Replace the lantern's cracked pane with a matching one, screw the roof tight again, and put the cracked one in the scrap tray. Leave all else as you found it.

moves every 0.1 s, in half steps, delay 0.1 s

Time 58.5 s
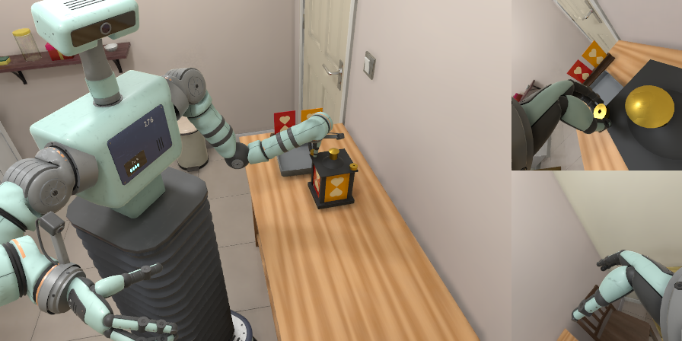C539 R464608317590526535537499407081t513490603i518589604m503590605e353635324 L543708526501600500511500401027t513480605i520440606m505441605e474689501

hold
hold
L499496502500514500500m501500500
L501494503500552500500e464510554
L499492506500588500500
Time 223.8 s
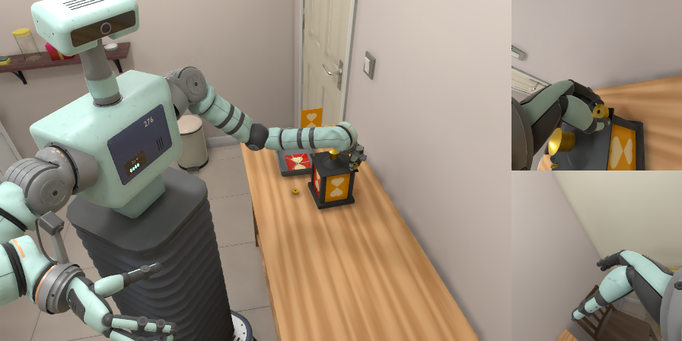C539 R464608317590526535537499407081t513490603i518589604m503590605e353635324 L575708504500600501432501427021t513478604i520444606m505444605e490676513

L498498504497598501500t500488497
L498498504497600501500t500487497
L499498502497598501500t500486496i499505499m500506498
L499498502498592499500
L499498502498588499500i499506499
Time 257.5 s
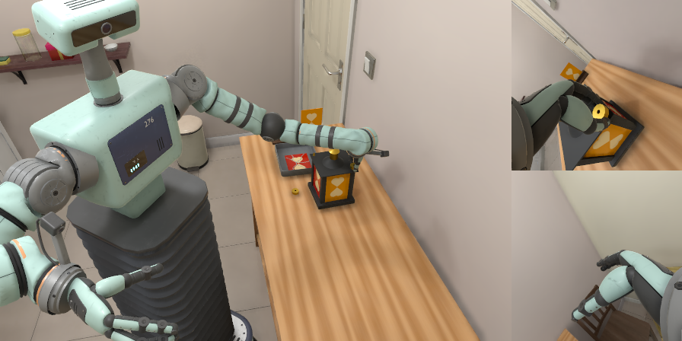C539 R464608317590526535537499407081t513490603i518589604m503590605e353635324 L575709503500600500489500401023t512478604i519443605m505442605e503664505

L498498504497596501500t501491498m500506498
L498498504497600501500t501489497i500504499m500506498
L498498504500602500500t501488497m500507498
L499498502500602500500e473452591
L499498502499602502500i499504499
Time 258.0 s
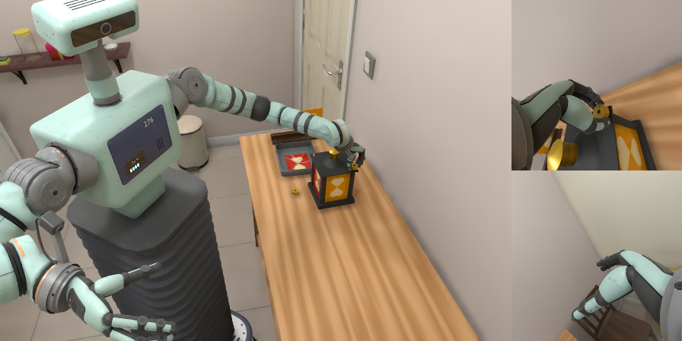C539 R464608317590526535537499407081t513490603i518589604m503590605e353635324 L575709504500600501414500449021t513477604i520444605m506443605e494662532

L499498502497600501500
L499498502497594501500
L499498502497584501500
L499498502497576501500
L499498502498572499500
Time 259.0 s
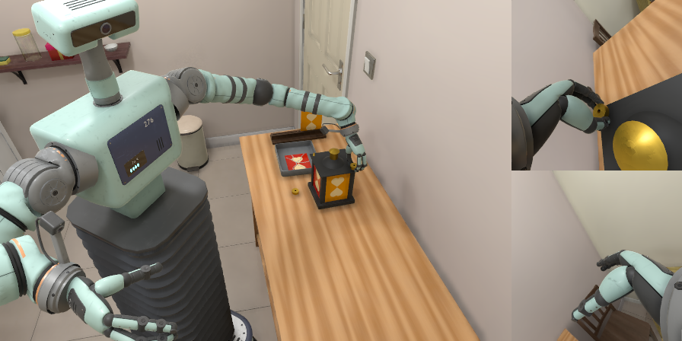C539 R464608317590526535536499407081t513490603i518589604m503590605e353635324 L575709504500600501454499589021t514477604i520443605m506443605e496651540

L500498500500564500500
L498496499500542500500
L497496501502522501500
hold
Lt499491497i499503499m500505498
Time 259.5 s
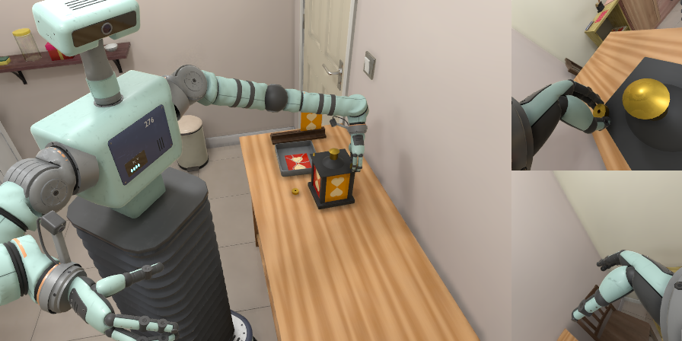C539 R465608317590526535537499407081t513490603i518589604m503590605e353635324 L575709504500600500496500600021t514477604i520443605m506443605e507649524

Lt498493498i500502499m500504498
Lt499495499i500502500m500503499
Lt500498500i500501500m500501500
Lt501500500i499500500m500500501
Lt501501500i500499500m500499500
Lt501502500i500498500m500498500
Lt500502500i500497500
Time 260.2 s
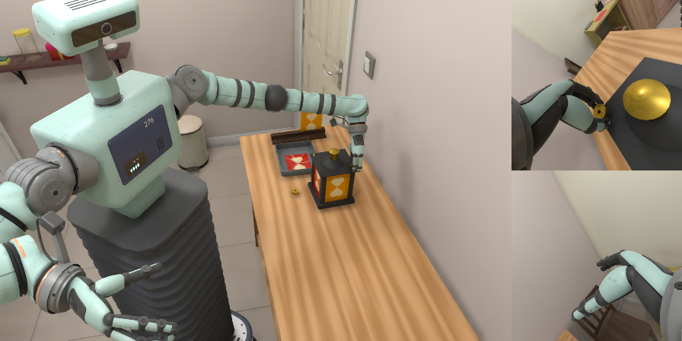C539 R464608317590526535537499407081t513490603i518589604m503590605e353635324 L575709504500600500496500600025t514479604i520442605m506442606e507649523

Lt500503500i500496500m500496500
Lt500503500i500498500
Lt499503500i500499500
Li500499500
L497498501500494500500
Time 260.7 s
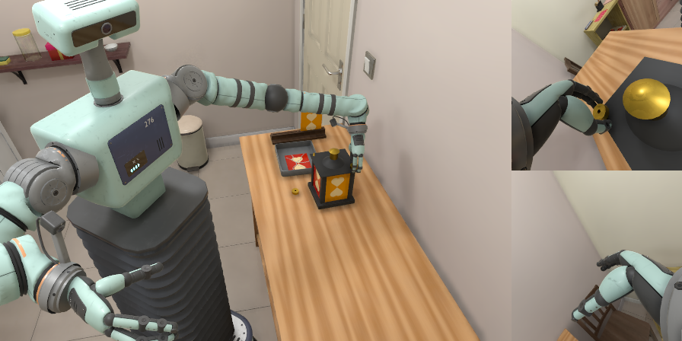C539 R464608317590526535537499407081t513490603i518589604m503590605e353635324 L575709504500600501495499600032t514483604i520439605m506438606e507649523

L499498502500460500500
L499498502500424500500
L495496502499408497500
L496496500499406497500
L496496498498414499500
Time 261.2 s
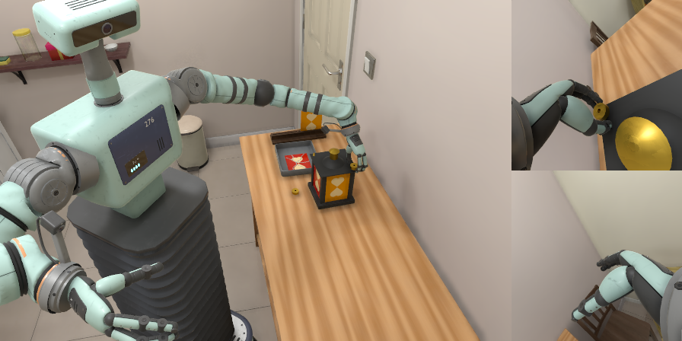C539 R464607318590526535537499407081t513490603i518589604m503590605e353635324 L575709504499600502442498582034t513484604i520438605m506437606e496651539

L497496496498424499500
L497496496499432497500
L499498497498436499500e493502505
L500498500498432499500
L499496502501422498500
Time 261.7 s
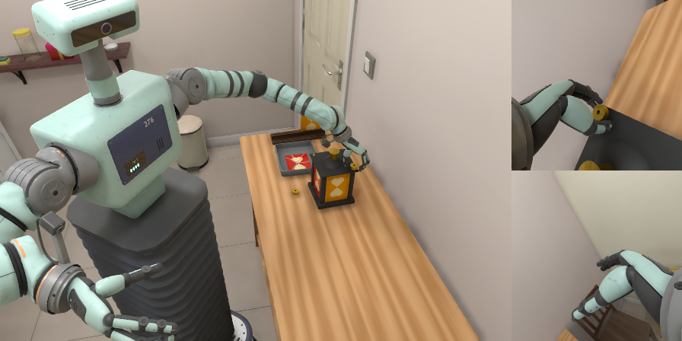C539 R464608317590526535537499407081t513490603i518589604m503590605e353635324 L575709503499600500403499526034t513484604i520438605m506437606e492647547

L499496502501412498500
L499496502501406498500
L500494500501402498500
L500496500500400500500
L498498499500398500500
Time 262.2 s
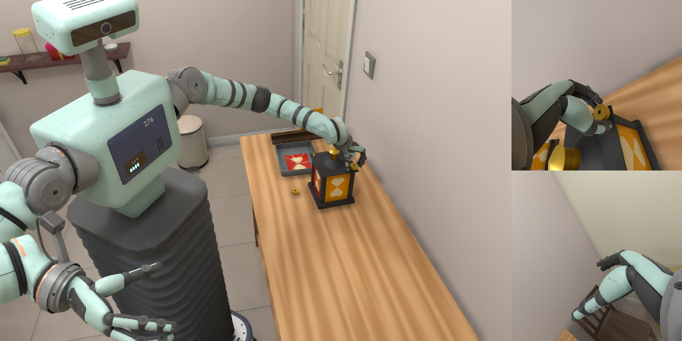C539 R464608317590526535536499407081t513490603i518589604m503590605e353635324 L575709504500600499418500443034t513484604i520438605m506437606e495656537

L498498499502398501500
L498496499502400501500
L496496500502404501500
L494500499501426503500
L495500497501454503500
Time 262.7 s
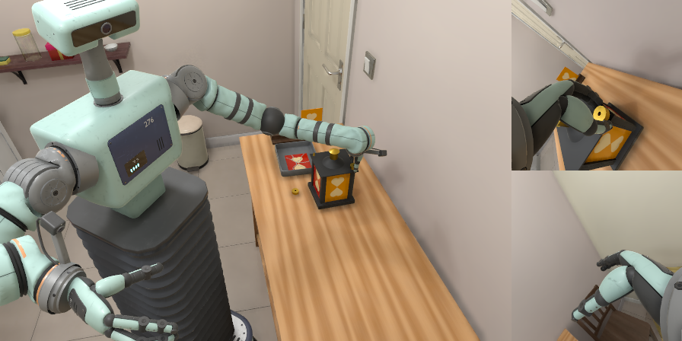C539 R464608317590526535536499407081t513490603i518589604m503590605e353635324 L576709504501600499496499400034t513484604i520438605m506437606e504662510

L496498500502476501500
L497498501
hold
hold
Lt500498500i500502500m500503499
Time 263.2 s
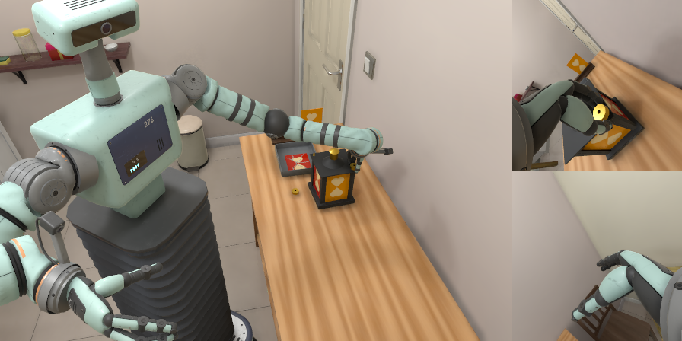C539 R464608317590526535537499407081t513490603i518589604m503590605e352635324 L575709504500600500512500401034t513484604i520438605m506437606e507660503

Lt500495500i500504500m500506499
Li500504500m500505500
Lt500496500i500504500m500504500
Lt499500500i500499500m499500500
Lt500496499i500501500m500502499
L497498501500504500500t500495499
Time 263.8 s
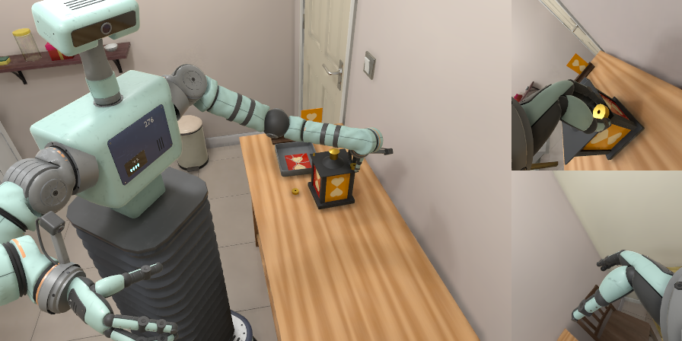C539 R464608317590526535537499407081t513490603i518589604m503590605e353635324 L575709504500600500512500401025t513479604i520442605m505442605e507660503

L499496502500534500500e486510542
L499496502498570499500t500495499i500503499m500504499
L496498503497592501500t500494499m500505499
L496498503499600502500t501492498i499503499
L498498504500604500500t501491498i499503500m500506499
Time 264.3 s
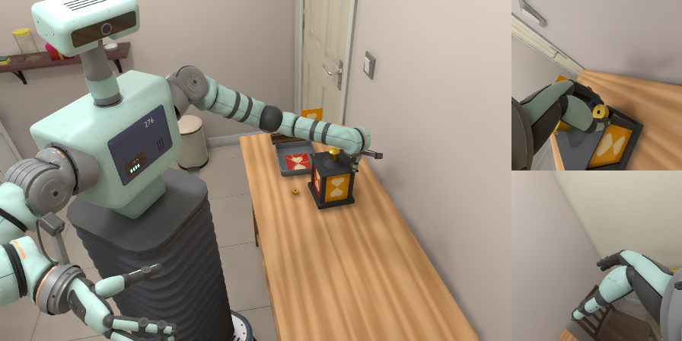C539 R464608317590526535537499407081t513490603i518589604m503590605e353635324 L575709503500600500467500405023t513478604i520443605m505442605e501663517

L499498502500606500500t500489497i499504499m500506498
L499498502499606502500t499488497
L499498502497606501500
L497498501497600501500
L497498501497594501500
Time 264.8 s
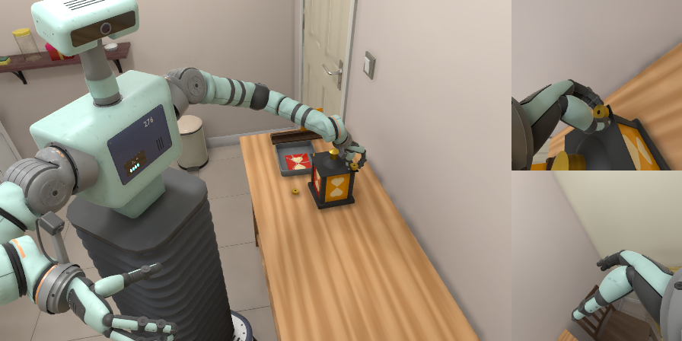C539 R464608317590526535537499407081t513490603i518589604m503590605e353635324 L575709504499600501403499476022t514478604i520444604m506443605e493654541

L499498502497586501500
L498498504498576499500
L499498502498570499500
L501498503500570500500
L501498503500578500500
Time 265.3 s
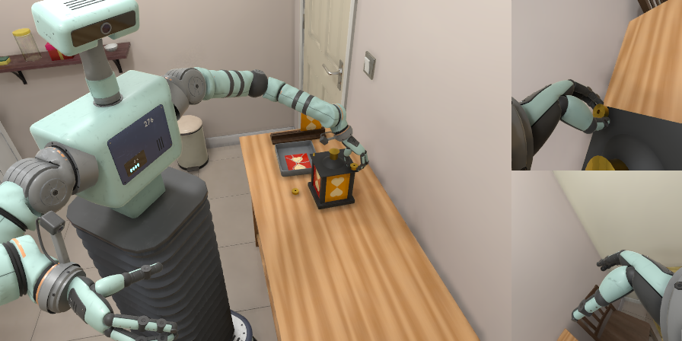C539 R464608317590526535537499407081t513490603i518589604m503590605e353635324 L575709504499600501414499552021t513477604i520443604m506443605e492646546

L501498503497586501500
L501498503497588501500
L502498501500586500500
L500498500500568500500
L498496499500544500500
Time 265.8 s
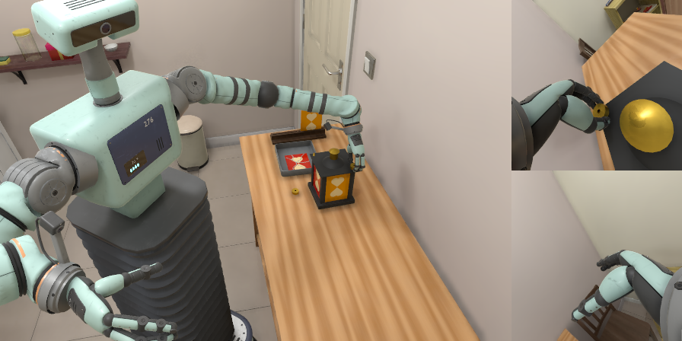C539 R464608317590526535536499407081t513490603i518589604m503590605e353635324 L575709504500600501476499597021t514477604i520443605m506443605e502650531

L498496499500522500500
hold
hold
hold
Lt498493498i500503499m500505498
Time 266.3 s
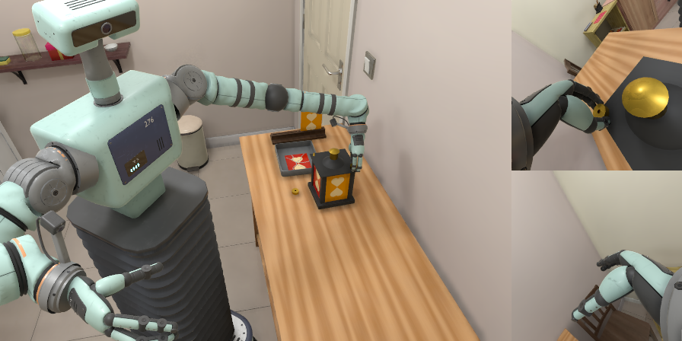C539 R464608317590526535537499407081t513490603i518589604m503590605e353635324 L575709504500600500497500600021t514477604i520443605m506443605e507648523

Lt499497500i500501500m500502500
Lt500501500i500499500m500499500
Li500498500
Lt500501500i500498500m500498500
Lt500501500i500497500m500497500
Lt500503500i500497500m500496500
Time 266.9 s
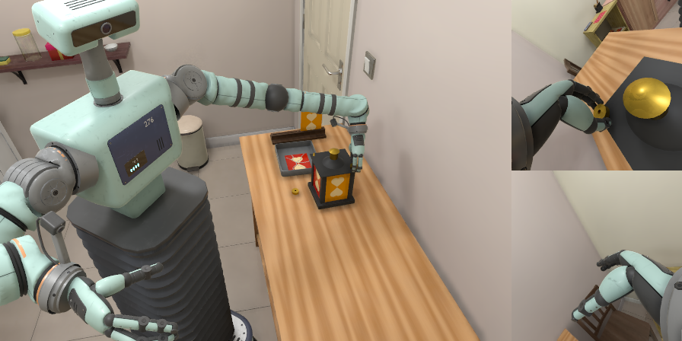C539 R464608317590526535536499407081t513490603i518589604m503590605e353635324 L575709504500600500497500600026t514480605i520441605m506441605e508648523

Li500499500
Lt500503500
Lt499502500i500499500
L497498501500496500500
L498498504500466500500t499501500i500498501
L498498504500432500500
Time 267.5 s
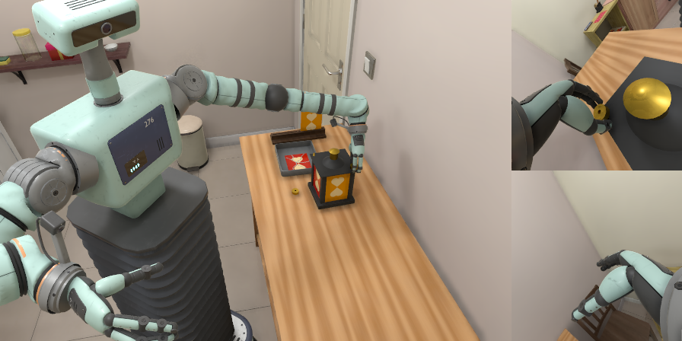C539 R464608317590526535537499407081t513490603i518589604m503590605e353635324 L575709504500600500496500600032t514483605i520439605m506438605e507648523

L496496503500414500500
L496494500501404498500
L496496498499410497500
L497496496497422496500
L499496497498430499500
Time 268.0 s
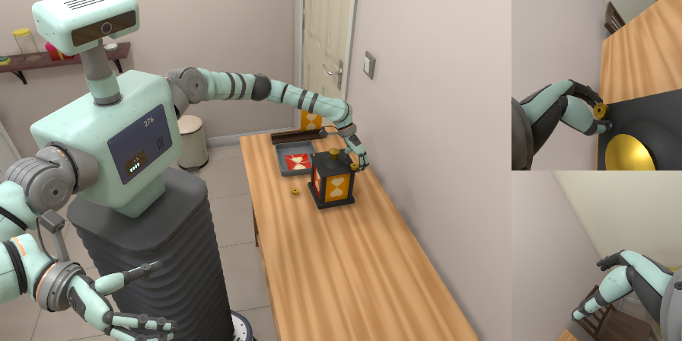C539 R464607318590526535537499407081t513490603i518589604m503590605e353635324 L575709504499600501427498568034t513484605i520437606m506438605e494647544

L499498497498436499500
L498498499498434499500
L497496501498426499500
L499494502501416498500
L499496502501406498500
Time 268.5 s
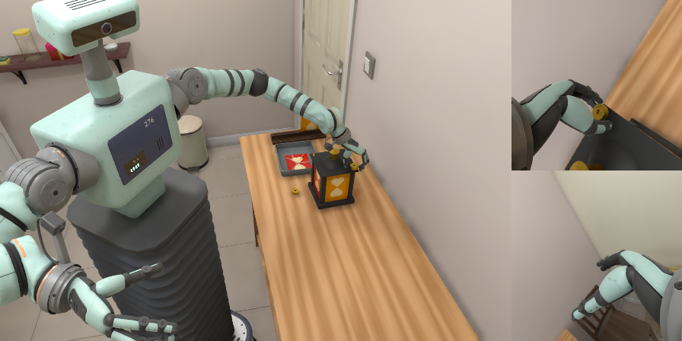C539 R464608317590526535537499407081t513490603i518589604m503590605e353635324 L575709504499600500400499509034t513484605i520437606m506438605e493646546

L500496500501398498500
L500496500500396500500
L498496499502398501500
L498496499502398501500
L498498499502398501500
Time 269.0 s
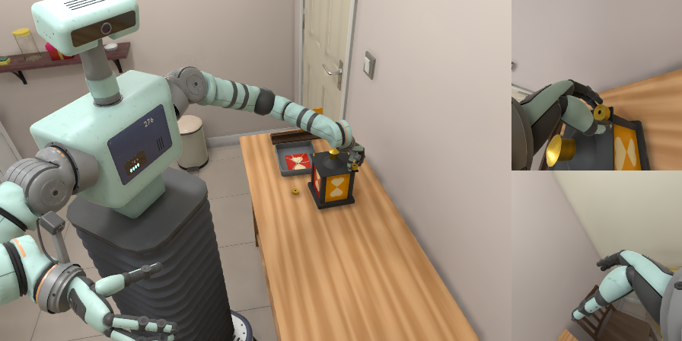C539 R464608317590526535536499407081t513490603i518589604m503590605e353635324 L575709504500600499435499424034t513484605i520437606m506438605e499657530

L497498501502398501500e540500393
L496498500502418501500
L495498497502448501500
L496498498500472500500
hold
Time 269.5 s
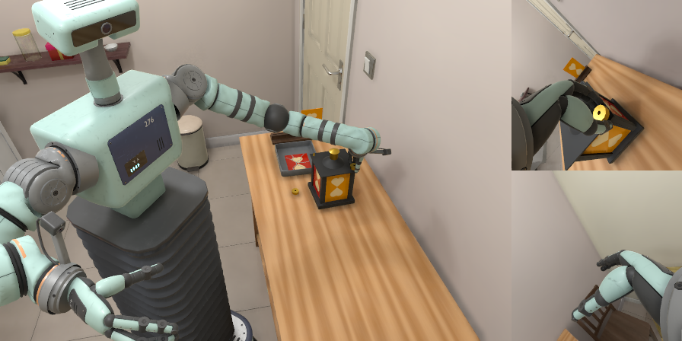C539 R464608317590526535536499407081t513490603i518589604m503590605e353635324 L575709504500600500509500400034t513484605i520437606m506438605e507658507

hold
L496498503
hold
Lt499499500i500502500m500501500
Lt499495500i500506500m500505500
